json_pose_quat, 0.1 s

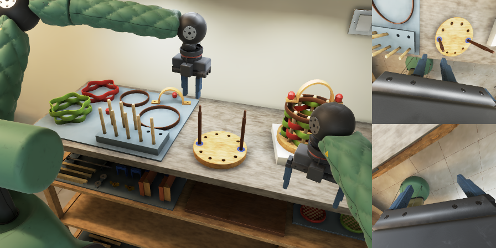R 524 -486 138, 0 0 -100, 0 -100 0, 110. L 660 -60 234, 0 0 -100, 12 -99 0, 34. Camera -93 -517 718, 70 44 -57, 53 -85 -1
{"right": {"position": [0.524, -0.486, 0.138], "rotation": [0.000, -1.000, 0.000, 0.001], "gripper": 0.110}, "left": {"position": [0.660, -0.060, 0.234], "rotation": [0.001, -0.998, -0.062, -0.001], "gripper": 0.034}}

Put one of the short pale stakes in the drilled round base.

{"left": {"position": [0.631, -0.020, 0.217], "rotation": [0.001, -1.000, -0.015, -0.001], "gripper": 0.035}}
